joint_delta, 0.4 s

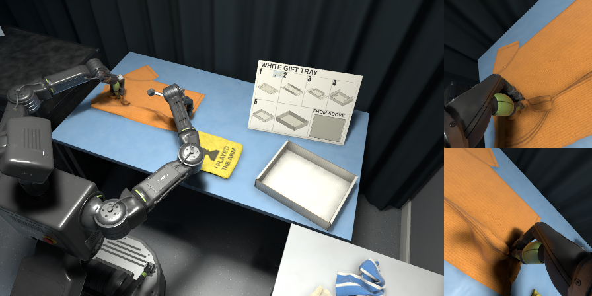R joints 88 25 -77 67 65 -75 35, 648 -134 826, -11 -2 -99, 99 12 -11, 0, tips 15 41 125, 22 52 126, 7 51 126, -12 47 122, -27 49 109. L joints 99 27 -99 61 -98 66 -143, 663 192 826, -15 1 -99, -99 -1 15, 0, tips 14 -41 125, 22 -52 126, 2 -51 126, -12 -47 121, -28 -49 109. Torso joints 232. Base. Camera -270 -669 1892, 59 21 -78, 36 -93 1

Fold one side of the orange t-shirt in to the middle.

R497501501502490514503530t500478500i499520500m497522499r500524501l499524501 L498501498504485481510530t502521499i501478499m502478499r500476501l500475500 B500500500
